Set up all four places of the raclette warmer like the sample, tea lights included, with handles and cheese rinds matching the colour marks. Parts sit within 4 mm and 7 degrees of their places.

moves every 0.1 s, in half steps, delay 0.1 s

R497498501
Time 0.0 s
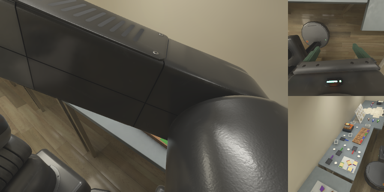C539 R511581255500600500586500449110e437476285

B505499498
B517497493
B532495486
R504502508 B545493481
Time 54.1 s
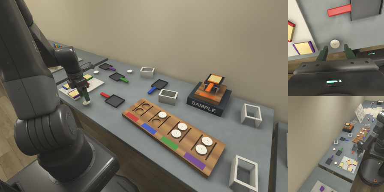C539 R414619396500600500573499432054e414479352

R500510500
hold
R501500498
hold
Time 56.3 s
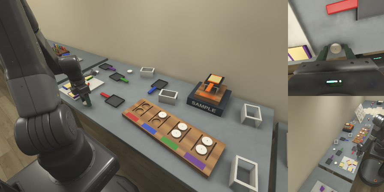C539 R415627396500600500573500432054e411483361

hold
hold
hold
hold
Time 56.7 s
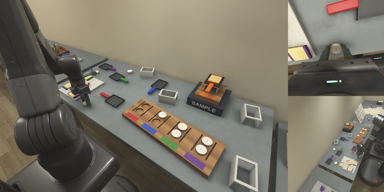C539 R414627397500600500573500432037e411483361

hold
R503498499500500500497
hold
R501500498
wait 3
R506488496
R513474492
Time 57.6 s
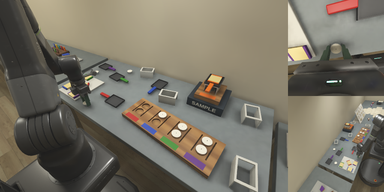C539 R415627396500600500573500432037e411482360

R533456484
R553444476
R575454466
R592472460
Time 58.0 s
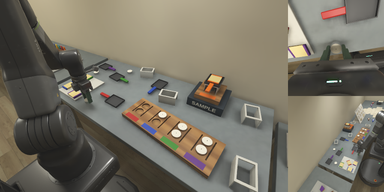C539 R423617392500600500573500432037e420476347

R599486458
R602496455
R605500453
R605500453
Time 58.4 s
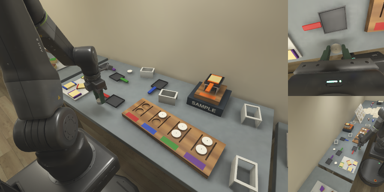C539 R445614383499600500573500432037e430474341

R602500455
R602500455
R604500455
R604500455
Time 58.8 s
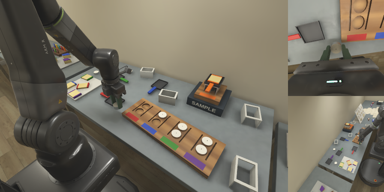C539 R468614373499600500573501432037e440474340

R604500455
R602502455
R599502458
R591500462
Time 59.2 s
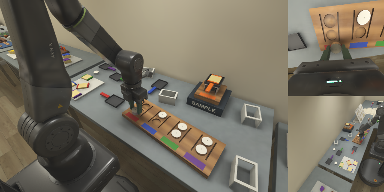C539 R490614363499600500573501432037e451476340

R575504466
R557510475
R537518485
R520522492
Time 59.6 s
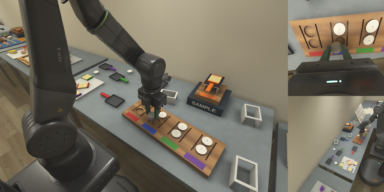C539 R506616357500600500573500432037e460479340

R510516497
R503508499
hold
R498500499
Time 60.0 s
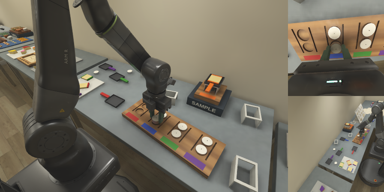C539 R508619356500600500573500432037e463480342

hold
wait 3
R496500501
hold
hold
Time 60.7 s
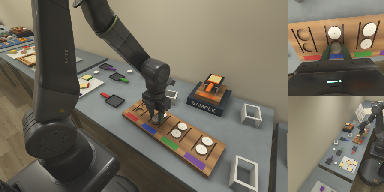C539 R507619356500600500573500432037e463480342

R498498499
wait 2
R500504500
R500508500
R500514500
R499516497
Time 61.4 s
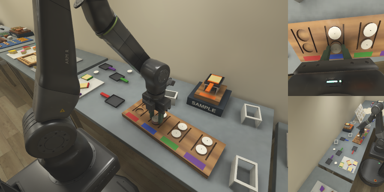C539 R507620356500600500573500432037e464481343

R499512497
R498504499500500500517
R498500499
hold
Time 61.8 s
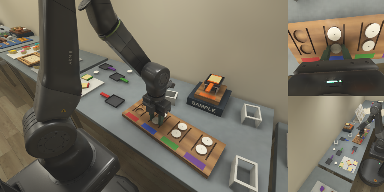C539 R507622356500600500573500432037e466482344

hold
hold
hold
hold
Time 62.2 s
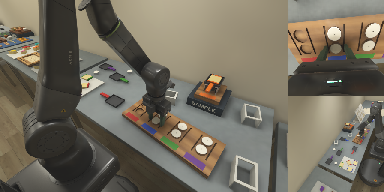C539 R507622356500600500573500432054e466482344

hold
R498490499
R497476503
R495464515
R490462530
R481474555
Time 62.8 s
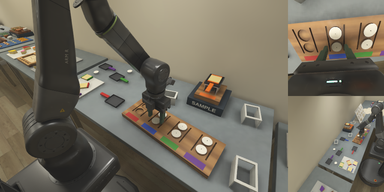C539 R507617358500600500573500432054e460479342

R474488576
R471496591
R468498601
R464500604
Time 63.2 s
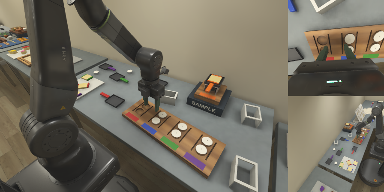C539 R501614376500600499573499432054e456480349

R464500604
R465500602
R467498603
R467498603
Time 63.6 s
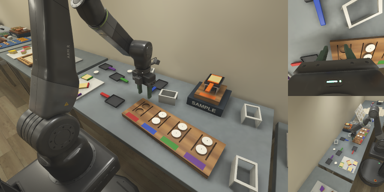C539 R494614396500600499573499432054e453483358

R467500603
R467500603
R465498602
R466498600
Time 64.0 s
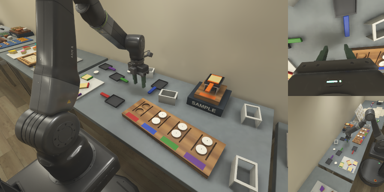C539 R486614423500600499573499432054e449490372

R468500601
R468500601
R465498602
R465498602
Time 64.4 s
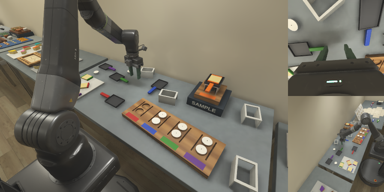C539 R479614443500600499573499432054e446496381

R468498601
R470498593
R473500586
R477504573
